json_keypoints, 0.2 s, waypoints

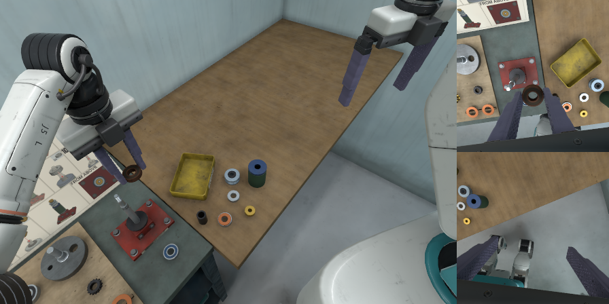R 410 -161 317, 0 0 -100, 0 -100 0, 128. L 451 377 237, 0 1 -100, 50 -87 -1, 39. Base. Camera 95 249 658, 61 -16 -78, -31 -95 -6
{"right": {"points": [409.4, -160.9, 436.6, 409.6, -86.9, 316.6, 409.5, -234.9, 316.6]}, "left": {"points": [451.1, 375.9, 357.1, 465.7, 350.9, 236.9, 436.4, 402.1, 237.2]}, "base": [0.0, 0.0, 0.000]}

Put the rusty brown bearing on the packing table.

{"right": {"points": [409.5, -161.1, 436.5, 409.6, -87.0, 316.6, 409.6, -235.0, 316.4]}, "left": {"points": [467.8, 331.4, 356.8, 473.2, 322.5, 236.8, 462.8, 340.7, 236.9]}, "base": [-0.1, 0.0, 0.000]}
